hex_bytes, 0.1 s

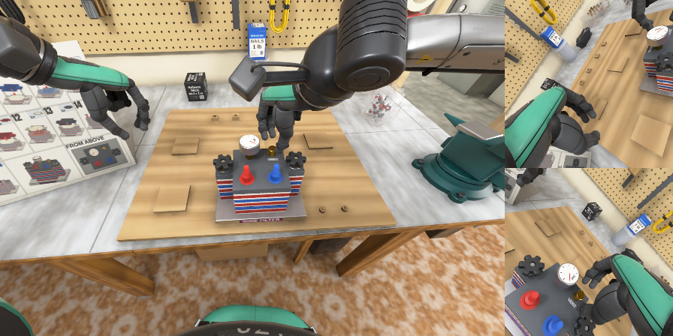R 40 239 283, -2 100 3, -37 -4 93, 29, tips 15 25 125, 24 69 126, 6 69 125, -10 41 65, -21 39 59. L -230 222 300, 0 100 0, -52 0 -85, 20, tips 15 -29 124, 23 -64 125, 6 -64 125, -10 -40 66, -22 -40 59. Base. Head 3 44. Camera 394, 0 75 66, 100 0 0

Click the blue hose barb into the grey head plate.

800800800800800800B31800800800800800800800800800800800800800800800800800800800800800CAC800800800800800800800800800800800800800800800800800800800800
